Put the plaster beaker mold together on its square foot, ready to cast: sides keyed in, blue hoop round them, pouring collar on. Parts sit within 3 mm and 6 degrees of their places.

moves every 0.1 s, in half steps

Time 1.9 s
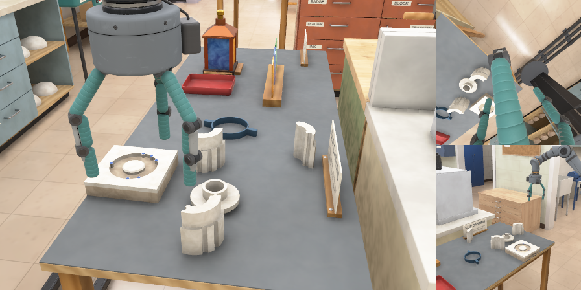C530 R477574365500600500483499402128e422478364

hold
B500502500
B500508500
B500516500
B500524500
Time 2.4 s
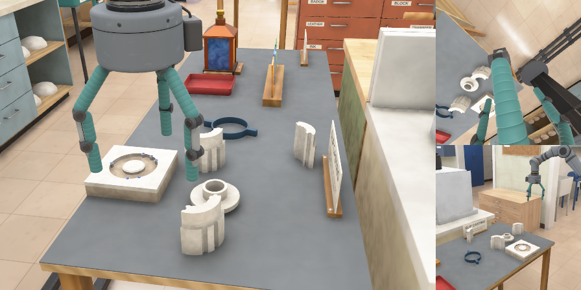C530 R477574369500600500483500402128e423478367

B500532500
B500539500
B500545500
B500551500
B499556500
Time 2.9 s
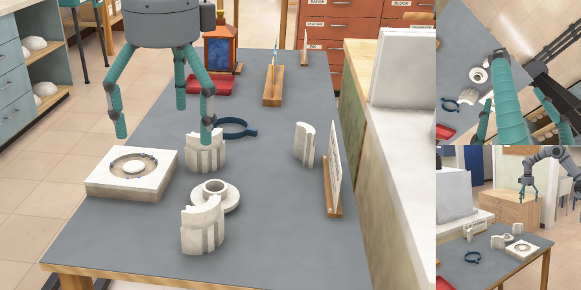C530 R481574392500600500483500402128e426478389

B499561500
B500564501
B500567501
B500569500
B500571500
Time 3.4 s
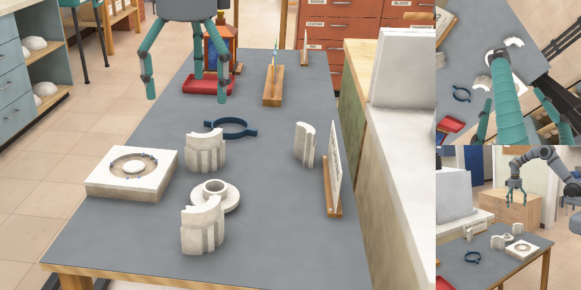C530 R487574429500600500483499401128e432478424

B500570500
B500569500
B500568500
B500566500
B500562500
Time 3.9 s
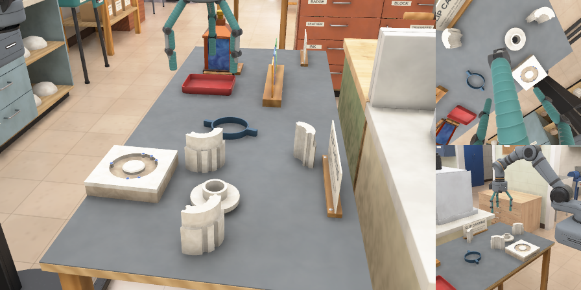C530 R493574463500600499483499401128e438478462

B500557500
B499553500
B499547500
B501541500
B501534501
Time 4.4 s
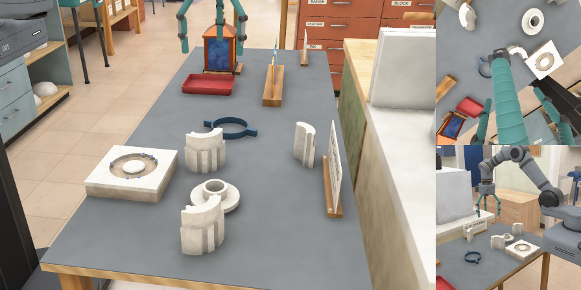C530 R498574492500600499483499401128e443478489

B499526500
B499518500
B500511500
hold
hold
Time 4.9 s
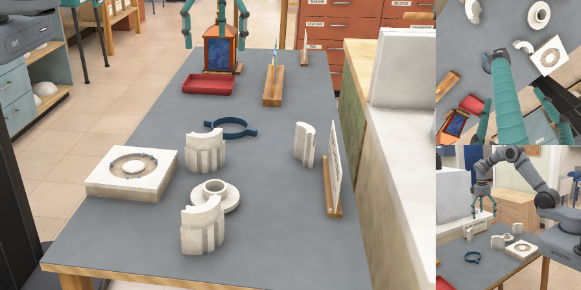C530 R499574499500600499483499401128e444478498

hold
hold
hold
hold
hold
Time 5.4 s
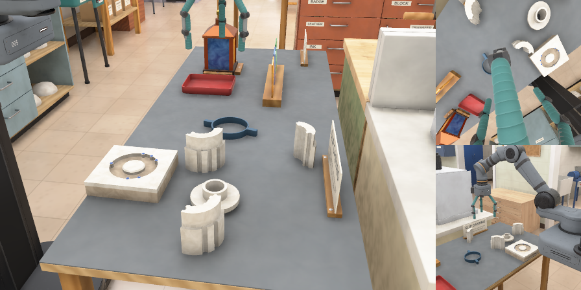C530 R499574499500600500483499401128e444478498

hold
R508506497501490497460
R519512492498476494460
R533524485496458491460
R549532480494440487460
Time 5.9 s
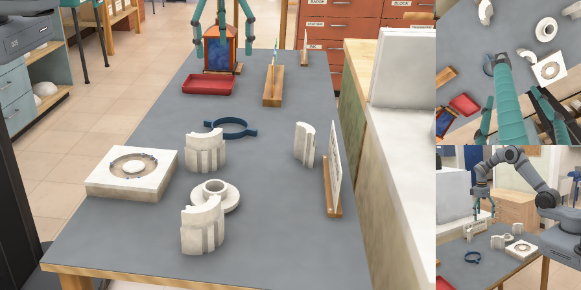C530 R504578497505600498507498400110e446480497

R560538475492428484460
R566542473490420480460
R565542472485418481468
R565542472482418480500
R569544474480418480500
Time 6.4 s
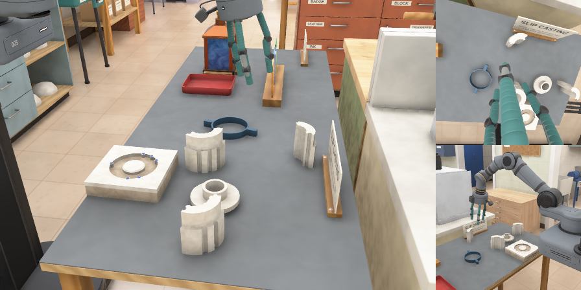C530 R522589490523597497572481434066e453488493

R568544472476418482500
R568544472472420483500
R568544472469424482500
R569548474469426482500
R569552474469432485500
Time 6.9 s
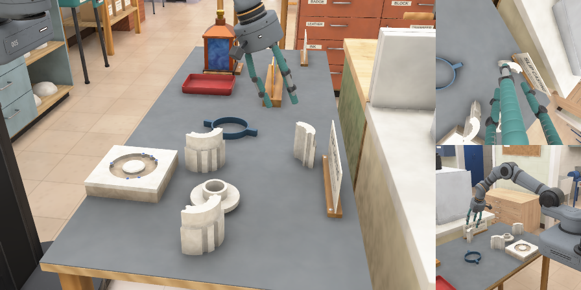C530 R540603483540591494592460506065e460502488

R561552477472446487500
R551548483479462490500
R534538490488478493500
R519526497
R508512497
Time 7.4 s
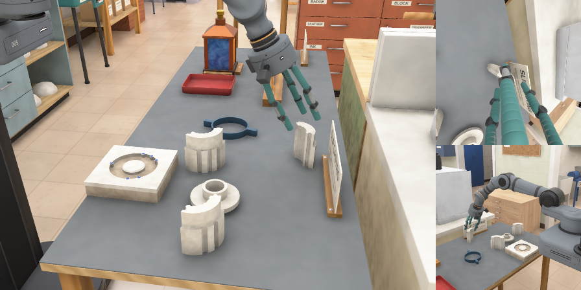C530 R550613480547588494584458534065e465517486

hold
R502500499
hold
hold
R504510499
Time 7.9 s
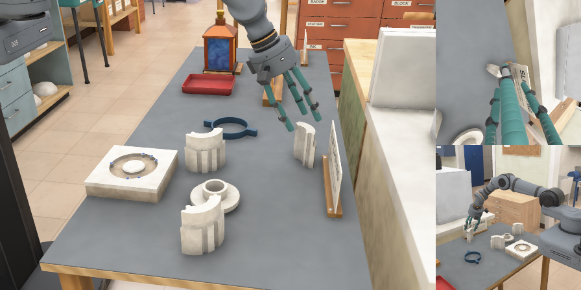C530 R550613480547588494584458533065e465518486

R509520499
R516530499
R521534499
R516532499
R512524497
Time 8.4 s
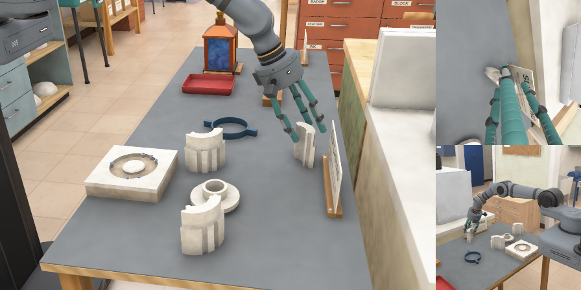C530 R554621479547588494584458533065e467529487

hold
R502502499
R501500502
hold
hold
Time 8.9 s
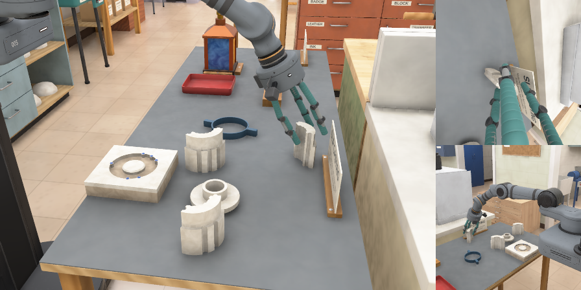C530 R555622479547588494584458533065e467532487

R500500500500498500460
R500500500500498500460
R500500500500500500460
R500500500500500500460
R500500500500500500466
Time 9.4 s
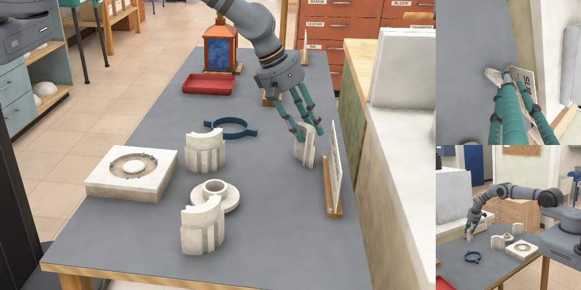C530 R555622479547588494584458534040e467532487

hold
hold
hold
R504502502
R497494502
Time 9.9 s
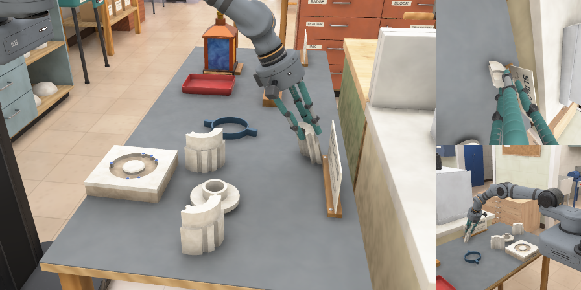C530 R554621479546589494585459534031e467531487

R488480503
R477452505502502496500
R459426503503506498500
R439412502508512502500
R426408500514522503500
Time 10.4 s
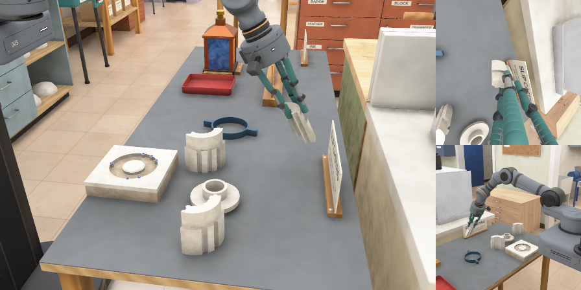C530 R546607480547588494585456529029e462510485

R418418499522534505500
R413430495528546506500
R411448491533558507500
R412464490537566509500
R413482488540572510500
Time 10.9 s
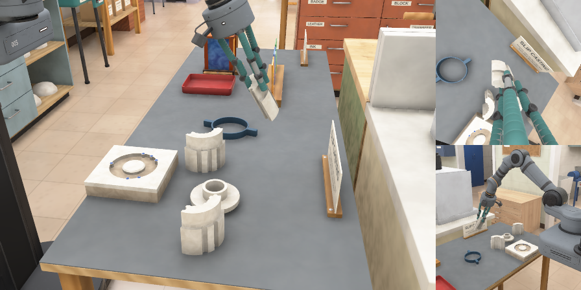C530 R520590478541591498586461469029e446485481

R415492484540578510500
R417498483539580513500
R417500483539582513500
R418502484538582514500
R418502484536582515500
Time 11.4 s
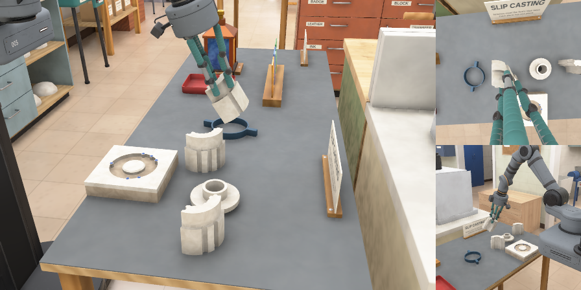C530 R498589473532595504539491408029e436476476

R418500484533582517500
R417500483531582518500
R418500484531584518500
R418500484528584517500
R418500484525582520500
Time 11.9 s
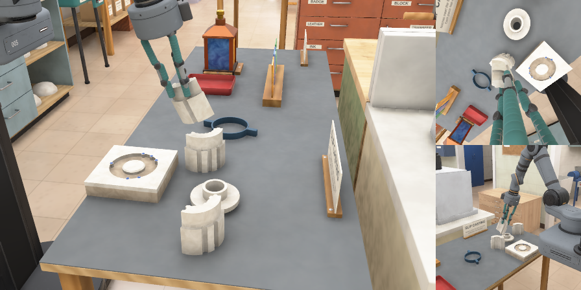C530 R475589469522597510461518410029e427470472

R419502486523582521500
R419502486521584522500
R418502484521584522500
R418506484520584523500
R420512483516582525500
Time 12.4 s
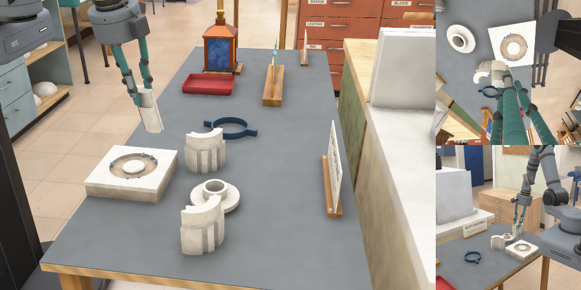C530 R453590465512598516406516470029e419467468

R421528485515580526500
R428546485513574523500
R445562488509556518500
R464568492504536514500
R481556496501518509500
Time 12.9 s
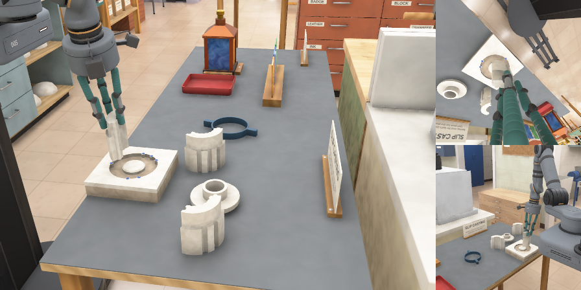C530 R438605462504598521403499523029e424474456

R493538500
R497520499
R497510499
R500504500
hold
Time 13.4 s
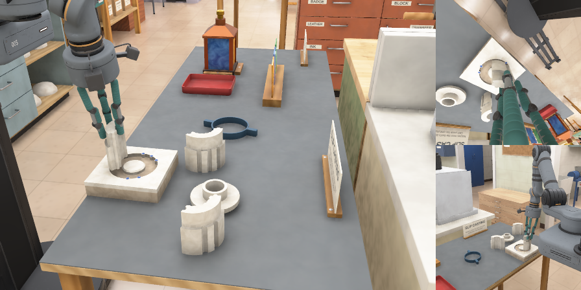C530 R438609462504598520403499524029e428479453

hold
hold
R500500500499502498500
R501504502497504499500
R501506504497504499500
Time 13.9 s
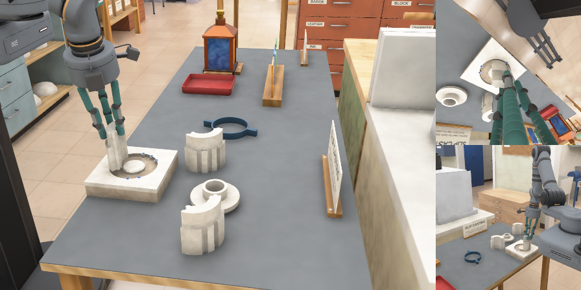C530 R438610462505598519403500526029e428479453

R500506507497504499500
R500506507497504499500
R501506504497504499500
R501508502
R498508501
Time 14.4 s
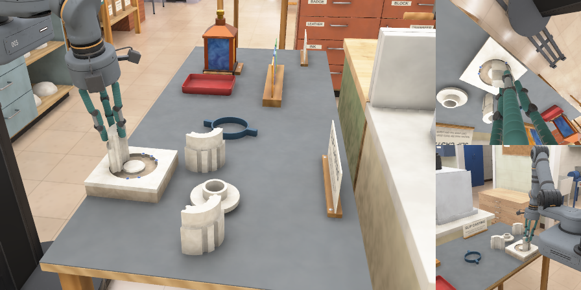C530 R438612463506598517404501529029e429480456

R497508499
R500508500
R500510500
R498510501
hold
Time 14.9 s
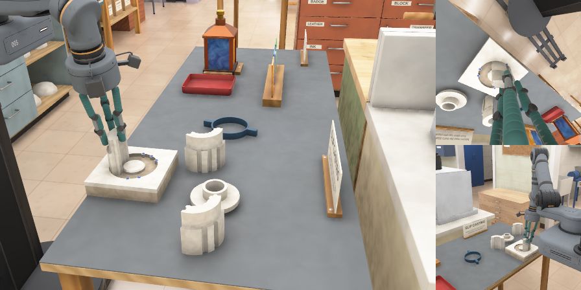C530 R438614463506598517404501529029e430483455

R500498500
hold
hold
hold
hold
hold
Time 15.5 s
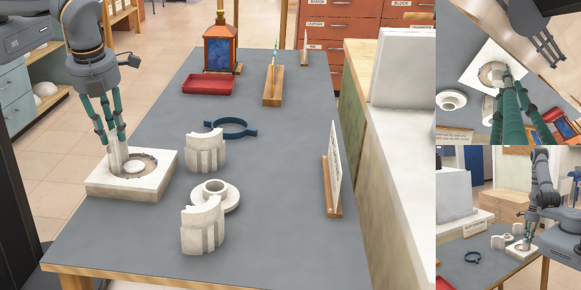C530 R438614463506598517404501529029e430483455

R500498500500502500528
R499496498
R498484497
R500470493500498500500
R508458483499488498500
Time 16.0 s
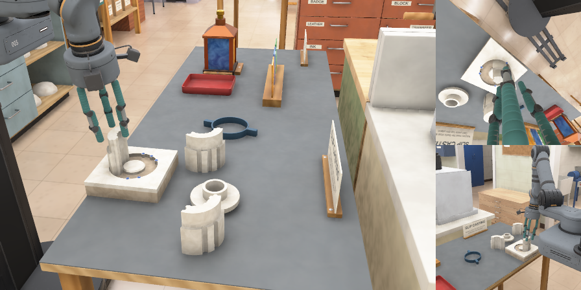C530 R438610462506598517404501528054e429479455

R516452473498478497500
R524456463496464493500
R542470447492444491500
R557484434492428491500
R564494430490422492500
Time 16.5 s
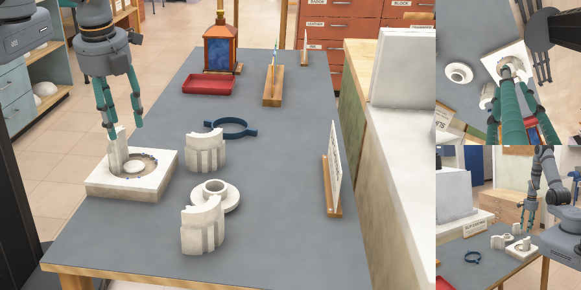C530 R449601448505599513403508479057e424474454

R563500428489420490500
R562502431489420490500
R563502432489420490500
R565504431488420493500
R563504432488422493500
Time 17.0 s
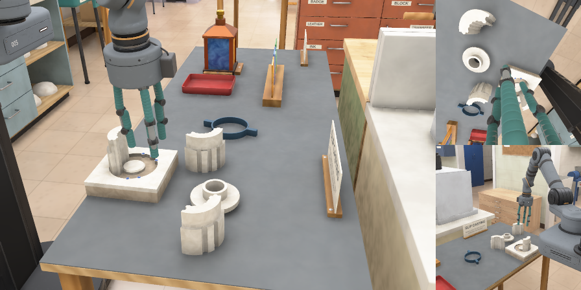C530 R466602429504600508445508417057e430483447

R563502432488422493500
R564502430490420495500
R565504431490420495500
R565508431490422495500
R565512431489420498500
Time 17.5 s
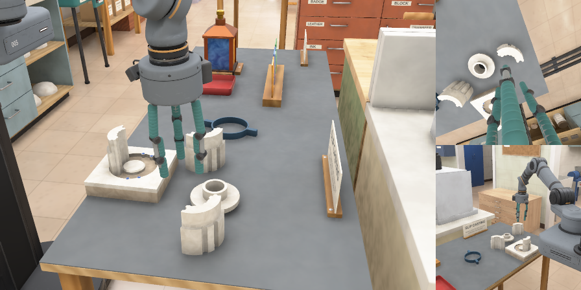C530 R483603411503600502517502402057e438498439

R559520437489428498500
R552530447492442498500
R537534462493460497500
R520532480496480498500
R508522490
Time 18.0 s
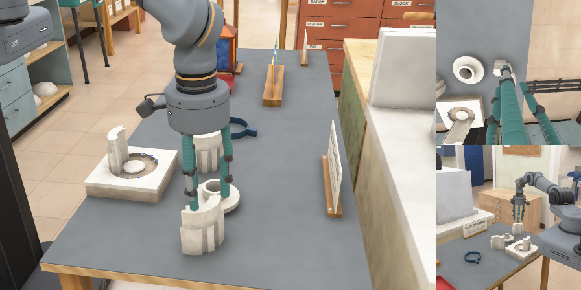C530 R492612401503600499554498416057e444519435

R503510498499498498500
R504500499
R503498501499500498500
hold
hold
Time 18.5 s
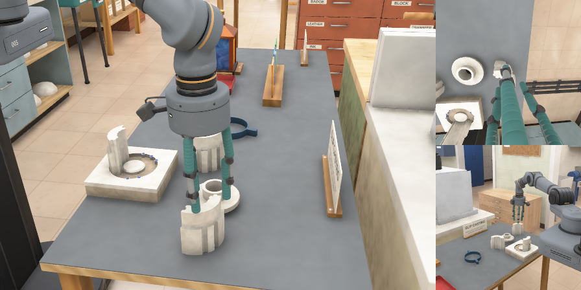C530 R493612401504600498554497416057e445520435

hold
R501510497498500501495
R501522494
R502534496
R502540496
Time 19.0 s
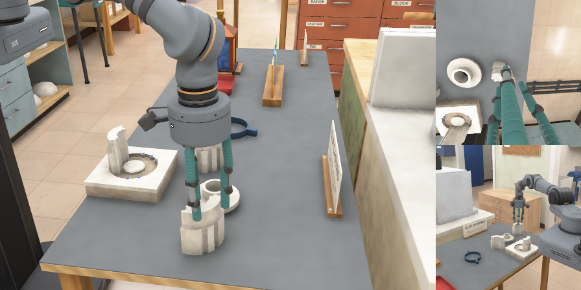C530 R493617400503600498555497416052e445524434

R502534499
R502526499
hold
R499504498
hold
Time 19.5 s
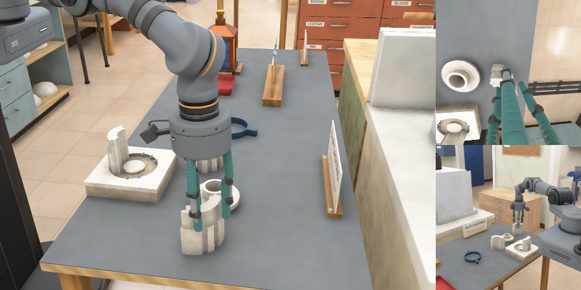C530 R493622400503600498554496416052e446529434

R500500500
hold
R500500500500500500465
hold
hold
hold
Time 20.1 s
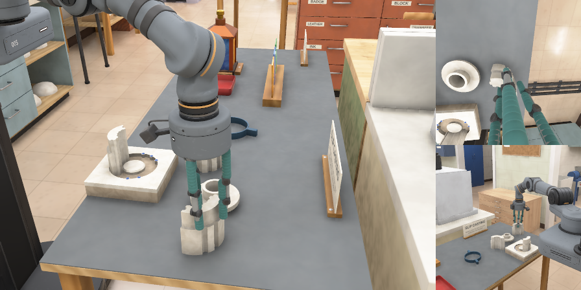C530 R493622400503600498554496416038e446529434

hold
hold
hold
hold
R502500499
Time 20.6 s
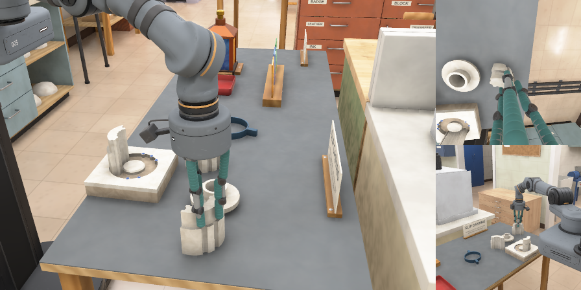C530 R493622400503600498554497416029e446529434

R500490500
R499478503499502498500
R487460516500506500500
R470448531501508502500
R452450555503514501500
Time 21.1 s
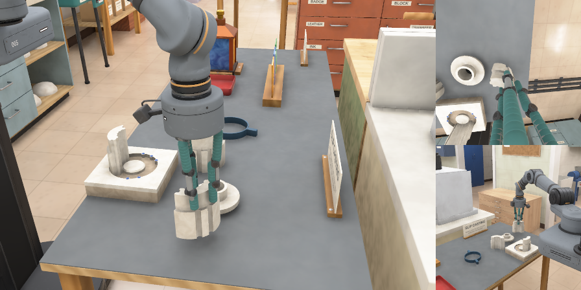C530 R489614404504600497550496414029e444515436

R433458573503520501500
R423466584504522502500e461402532
R420472586505522504500e463420534
R420478583506522506500e466432536
R422480585506524506500e467440538
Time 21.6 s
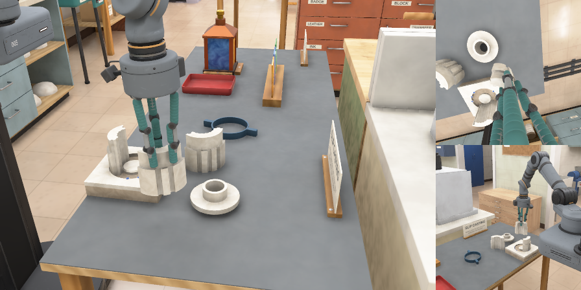C530 R469605426504600498531497405029e433489445

R423486586503524505500e467448541
R424494585503522505500e473458539
R434508571505516504500e487478528
R452522555504512502500
R473526532
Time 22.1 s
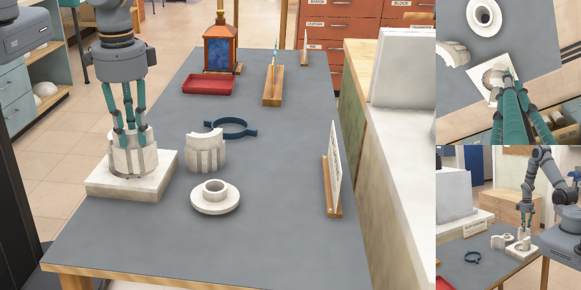C530 R453607445502600499515499401029e428479454

R487522516502502503500
R495516508
R499510503
hold
R498500501
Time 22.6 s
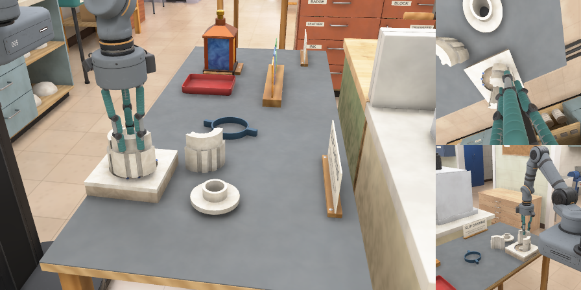C530 R452610446501600500515500401029e431481454

hold
hold
hold
R501500502
R499502506
R495504508
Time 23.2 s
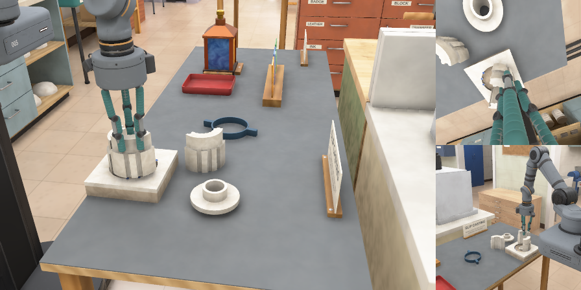C530 R451611447501600500515500401029e431482454

R495504508499498498500
R495504508
R494502509
R495502510
R497502509
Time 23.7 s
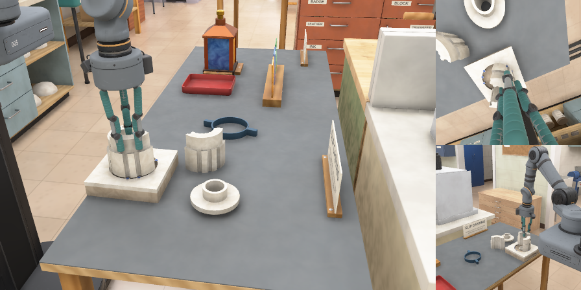C530 R450612449502600500516499401029e432482455

R497504507498498501500
R497508502
R498510501
R500510500
R502508499
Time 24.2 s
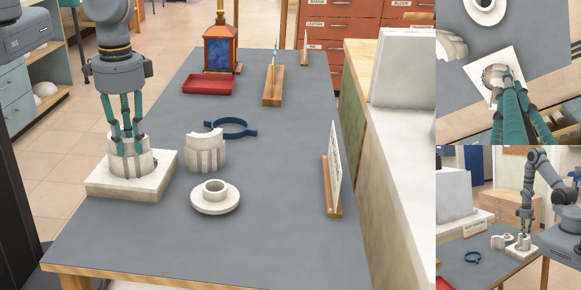C530 R450614450501600499517499401029e434483456

R499508498
R499506498
R500498500
hold
hold
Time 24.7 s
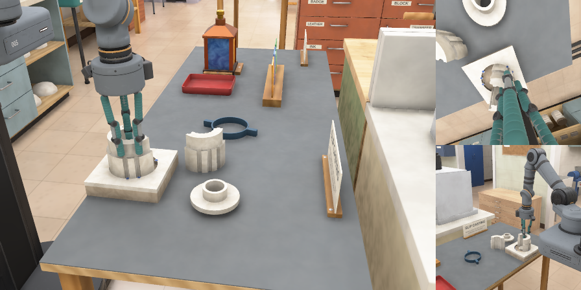C530 R450615450501600499517499401029e434484456

hold
hold
hold
R500498500500500500523
R500496500
R500486500
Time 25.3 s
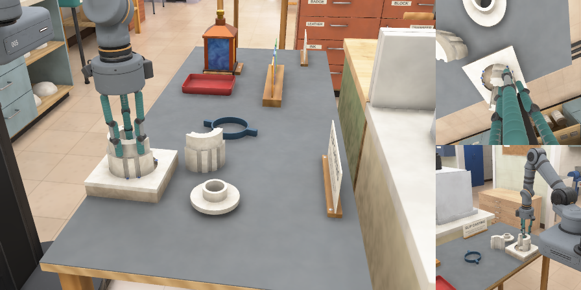C530 R450614450502600499517499401041e434484456

R501472502
R510454508
R527442516501498502500
R560452530501494502500
R589474542501490502500
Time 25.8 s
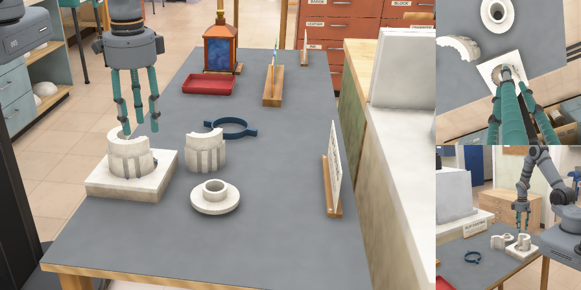C530 R459602454501600499519499402052e429477461

R605494548501488502500
R608504549501490502500
R603512548501490502500
R596520545502490499500
R579532537501492497500
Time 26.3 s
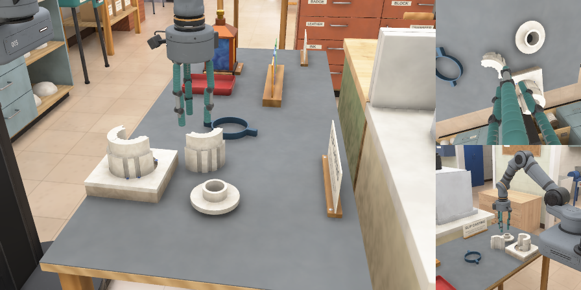C530 R487605467499600500529501404052e446487472

R556540523501494497500
R529536512
R511526502
R502512499
hold
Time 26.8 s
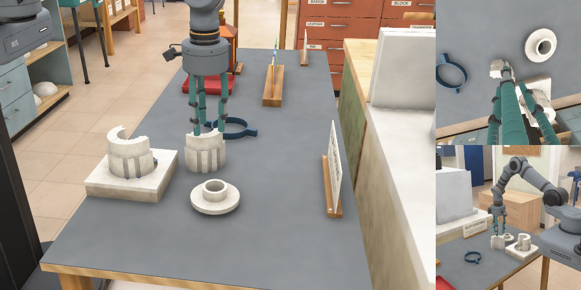C530 R492612469499600501531501405052e453495474

hold
R499510498
R499524496
R499534496498500501500
R501540497
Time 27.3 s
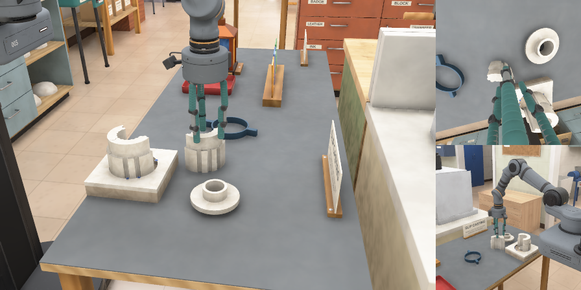C530 R492618469499600500531500405052e454498474

R501536502499498498500
R500526500
R498512501
R500502500
hold
R500500500
R500500500500500500466
